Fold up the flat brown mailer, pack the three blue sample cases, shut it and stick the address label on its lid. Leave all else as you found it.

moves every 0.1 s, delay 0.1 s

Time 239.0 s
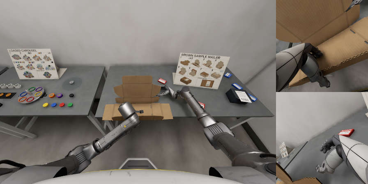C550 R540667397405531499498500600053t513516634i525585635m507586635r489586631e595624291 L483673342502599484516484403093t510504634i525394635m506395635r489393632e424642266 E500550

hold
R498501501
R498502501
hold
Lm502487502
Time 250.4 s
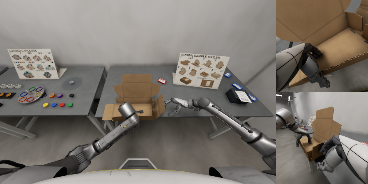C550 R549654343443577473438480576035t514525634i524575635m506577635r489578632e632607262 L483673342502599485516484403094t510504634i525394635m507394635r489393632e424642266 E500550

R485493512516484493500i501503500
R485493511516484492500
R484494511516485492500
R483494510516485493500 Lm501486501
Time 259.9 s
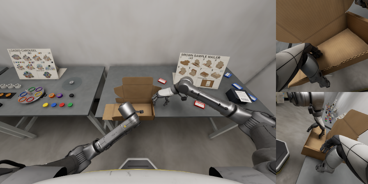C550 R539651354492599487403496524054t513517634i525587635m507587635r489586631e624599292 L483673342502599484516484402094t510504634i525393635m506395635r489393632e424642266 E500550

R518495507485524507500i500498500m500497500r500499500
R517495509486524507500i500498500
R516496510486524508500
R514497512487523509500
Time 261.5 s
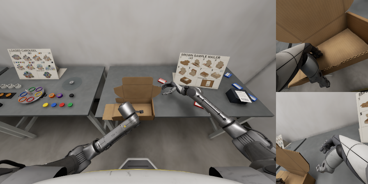C550 R546648386413549498499501600051t513518634i525584635m507584635r489585631e617616278 L483673342502599484515484402093t510504634i525394636m506395635r489393632e424642266 E500550

R481501477
R492497464 Lm500485501
R492494463
R485491467
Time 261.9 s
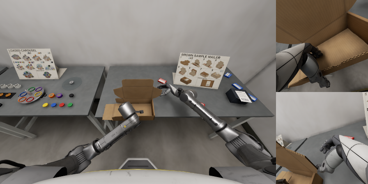C550 R537649380413550500500500600050t513518634i525584635m507584635r489585631e614621274 L483673342502599484516484402094t510504634i525394636m506395635r489393632e424642266 E500550

R477490472t499496500
R469489481
R464490490t499494500
R462492502t499494500 Li500500499
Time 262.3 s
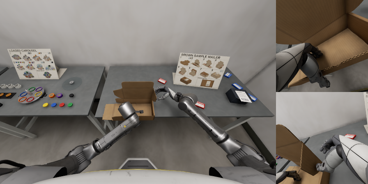C550 R530645369413550500500500600048t514520634i525584635m507584635r489585631e611626265 L483673342502599484516484403094t510504634i525394636m507394635r489393632e424642266 E500550

R468494509
R495497502
R525500492
R544500489t500501500 Li500500501m499486502
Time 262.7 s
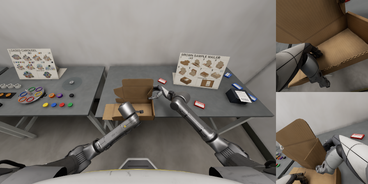C550 R520642370413550499499500600054t513514634i525584635m507584635r489585631e605630267 L483673342503599484516484403093t510504634i525394635m507395635r489393632e425642266 E500550

R548500494t500502500
R548500499t500503500
R544500502
R528500503
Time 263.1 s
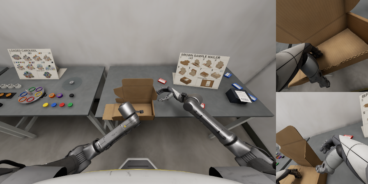C550 R539642367413550500500500600053t513516634i525584635m507584635r489585631e620621262 L483673342502599484516484403094t510504634i525394636m506394635r489393632e424642267 E500550

R510500502t500501500
hold
hold
hold
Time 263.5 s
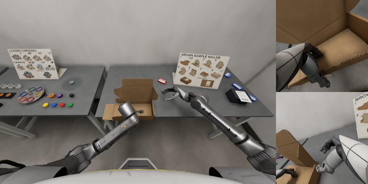C550 R546642367413550500500500600051t513517634i525584635m507584635r489585631e625616261 L483673342502599484516484402094t510504634i525394636m507394635r489393632e424642266 E500550

hold
R494499475498499488500t499497500i500504500m500504500r500504500 L497490497494505499500t501496500i500502500m500501501r500503500
R490497450496498476500t499493500i500507500m500507500r500507500 L495466497496511499500t501493500i500506500m500507501r500506500
R486494437496499470500t498490500i500510500m500510500r500510500 L486451501501515494500t502491500i500509499m500509499r500509500e477492512
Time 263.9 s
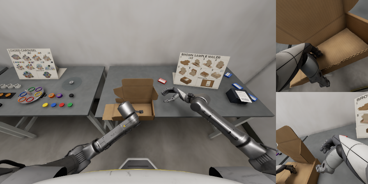C550 R546643360419559498499502600055t513516634i525587635m507587635r489587631e626615258 L482670340501598483511483402091t510501634i525396636m507393636r489395632e423642265 E500550

R480494439496499470500t498489500i500510500m500510500r500510500 L473453501505516488500t502490500i500510499m500508499r500510500
R463500455496499472500t499491500i500508500m500509500r500508500 L459469505506516483500t502490501i500509500m500507500r500510500
R446506474496499473500m500505500r500505500 L450483508507516480500t501495500i500506500m500509500r500510500
R434510488496500474500 L445490511508516478500t501497500i500506500m500510500r500505500
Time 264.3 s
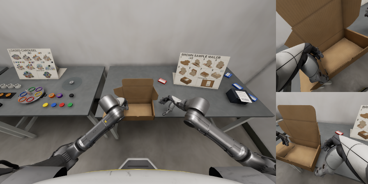C550 R536643340448585493500508600080t511503634i525599635m507599635r489599631e622620253 L471654343514598488487490401066t512489634i525408635m507405635r489408632e409639266 E500550

R430512492496500474500 L444491512508516477500t500497500i500505500m500505500r500504500
R429512492496499474500 L445491512508515477500t501496500i500504500m500504500
R431514492496499475500 L448493515507512476500t500494500i500503500
R445527499497499480500 L460500530502505475500t501482498i499510499m500506499
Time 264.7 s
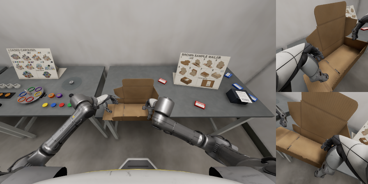C550 R511649336482598488504513599082t511502634i525599635m507600635r489601631e596632276 L452650347542590492464508407055t513485634i525414635m507413635r489413632e384628253 E500550

R461542506498500486500e456502520 L473509546495497475500t500499500i500500501m500501500
R482551510499500493500e482502505 L487515556490492476500t499505500i500497500
R496550511e497503496 L494518558487490477500
R502541506e504504492 L496520557486489478500
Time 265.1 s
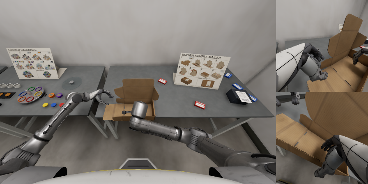C550 R498666338500599486507514599082t511502634i525600635m507600635r489601631e576633286 L443654366571569487471512405051t513482634i525415635m507415635r489414632e378622260 E500550

R502530501e504503492 L496521555487488478500
R501517499 L501524550490486479500
Ri501502500 L509527542493485480500
R502512498i501502500m501502501 L523526525496487486500
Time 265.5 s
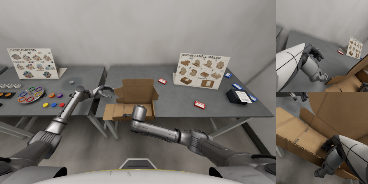C550 R497674341499599489507511599081t511502634i524598635m506598635r489601631e576634285 L443661388591541492490502401053t513484634i525415635m507415635r489414632e391624280 E500550

L533521509498491492500
Ri502504500m501504501 L526512499499495497500
hold
hold
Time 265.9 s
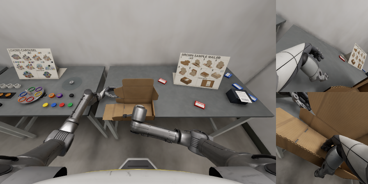C550 R497674341499600490507510599080t511502634i524598635m506598634r489601631e576635284 L452667393595530500500500400053t513484634i525415635m507415635r489414632e403629283 E500550

Ri502504501m501504502
Ri502505501m501505502
hold
L501500500
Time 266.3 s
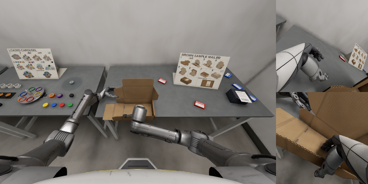C550 R497674341499600491507509599080t511502634i524598636m506598635r489601631e576635285 L452667393595531501501500400053t513484634i525415635m507415635r489414632e403630283 E500550

Ri502506499m501506501 L502501500
hold
Ri503507499
Ri503507499
Rm501507501
Ri503508498 L499499492
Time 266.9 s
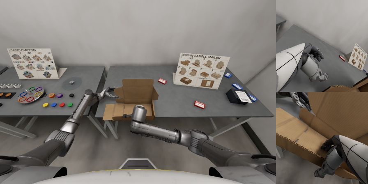C550 R497674341499600491507509599081t511502634i524598636m506599635r489601631e576635285 L453667393595531501501500400053t513484634i525415635m507415635r489414632e403630283 E500550

Rm501507501 L496498478
L497498466
Rm501508502 L501497461
Rm502508502 L510497464
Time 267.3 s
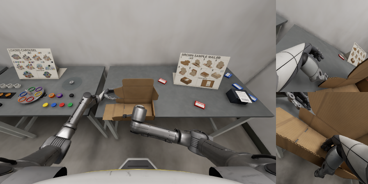C550 R497674340500600491507510599082t511502634i526601635m506599634r489601631e576635284 L452667385595531501501500400053t513484634i525415635m507415635r489414632e400632274 E500550

Ri500504500m502508502 L520498469
Ri499501501m502509503 L529498476
Ri499500501 L535498484
L538498494
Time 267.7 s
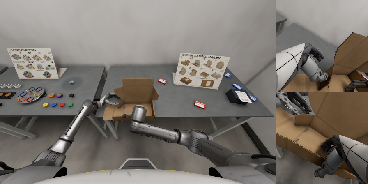C550 R497674341500600490507510599084t511502634i527604635m506599635r489601631e576635285 L460666371595531501501500400053t513483634i525415635m507415635r489414632e400636260 E500550

Ri498499500m502510502 L539500504
Ri498498500 L536501513
Ri498497500 L533502521
Ri498497500m503511502 L518501515
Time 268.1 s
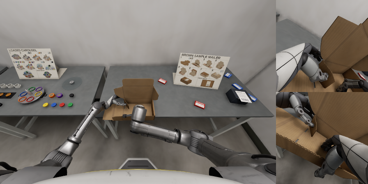C550 R497674341500600491507509599083t511502634i526604635m506598635r489601631e576635285 L474666373595531500500500400053t513484634i525415635m507415635r489414632e406638263 E500550

Ri498496500 L496500498t500500501
Rm503513503 L480499481
Ri498496501m503514502 L477499473500499500500
L470500477t500498500
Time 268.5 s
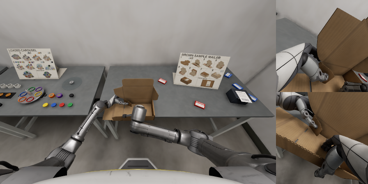C550 R497674341500600491507509599082t511502634i525601635m507598635r489601631e576634285 L474666373595531501501500400055t513485635i525415635m507415635r489414632e406638263 E500550

L454501488
Rm502513502 L447500486t500499499
Ri500497500m502514502 L455500467
L467500447
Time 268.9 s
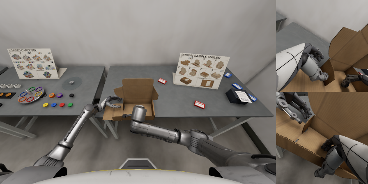C550 R497674341500600491507509599081t511502634i524600636m507598635r489601631e576635285 L458666366595531501502500400053t513484634i525415635m507415635r489414632e397636255 E500550

L474499438
Ri501499500m503516501 L478499437
L482500437
Rm502515501 L492501438
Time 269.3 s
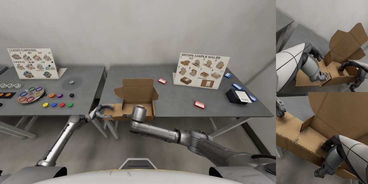C550 R497674341500600491507509599081t511502634i524599635m507599635r489601631e576635285 L446666343595531502502500400053t513484634i525415635m507415635r489414632e389633232 E500550

L506501440
Rm502516502 L523500455
L538500478
Ri501500501 L537500496
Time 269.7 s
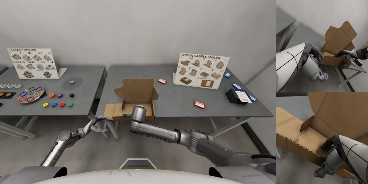C550 R497674341500600490507509599082t511502634i525599635m507600635r489601631e576635286 L447666320595531502502500400053t513484634i525415635m507415635r489414632e390628210 E500550

Ri500501500m502515501 L521500502
hold
hold
Ri500502500
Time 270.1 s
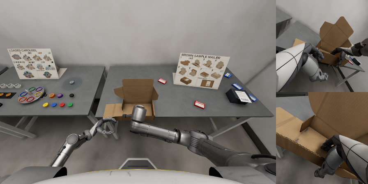C550 R497674341500600491507509599082t511502634i525599636m506600635r489601631e576635285 L456666318595531501501500400053t513484634i525415635m507415635r489414632e393630209 E500550

Ri500501500
hold
Rm502516501 L501501501
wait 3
L500500517
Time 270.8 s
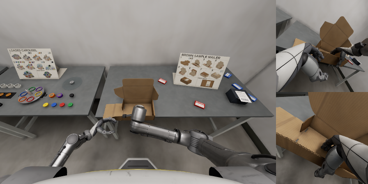C550 R497674341500600491507509599082t511502634i525600635m506600635r489601631e576635286 L456666318595531501501500400053t513484634i525415635m507415635r489414632e394630209 E500550

L501500533
L506500540
L513501538
Rm503516501 L523500531
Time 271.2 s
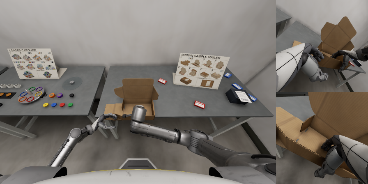C550 R497674341500600491507509599082t511502634i525600635m506600635r489601631e576635286 L457666328595530501501500400052t513484634i525415635m507416635r489414632e394633219 E500550

L531500522
L536500510
L539500499i501497501
L536500486
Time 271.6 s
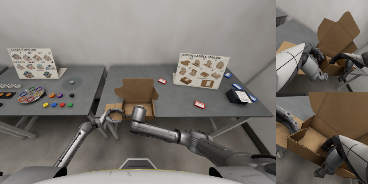C550 R497674341500600491507509599082t511502634i525600635m506600635r489601631e576635285 L468666337595530501501500400052t513484634i525416635m507415635r489414632e399637228 E500550

L529500478i500499501
L517500483
hold
Ri500499500m502516501 Li500501500
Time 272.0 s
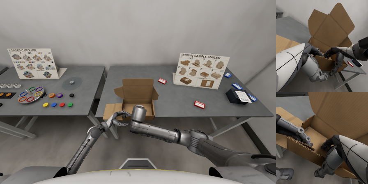C550 R497674341500600491507509599083t511502634i525600635m507601635r489601631e576635286 L479666331595531501501500400054t513484634i525413636m507414635r489414632e407640222 E500550

Li500501499
hold
Rm502516501 Li500501500
L493500506t499504500i500497500m500497500r500497500e496500505
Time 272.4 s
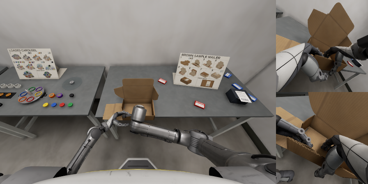C550 R497674341500600491507509599082t511502634i525600635m507600635r489601631e576635285 L480666331595531501501500400054t513484634i525413635m507414635r489414632e407640221 E500550

L479500517t499507500i500493500m500492500r500493500e486498514
L465500521t498510500i500489500m500490500r500490500e476494518
L459500515t498511500i500489500m500490500r500489500
L456500510t498511500i500491500m500490500r500490500
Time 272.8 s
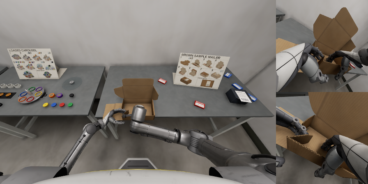C550 R497674341500600491507509599082t511502634i525599635m507600635r489601631e576635285 L470666336595531501501500400072t512492634i525404636m507405636r489405632e402638226 E500550

Ri500501500 L456500508t498510500i500492500m500490500r500490500
L453500502497500501500t499509500i500493500m500491500r500491500
L448499490492500502500t499505500
L444499480488501502500
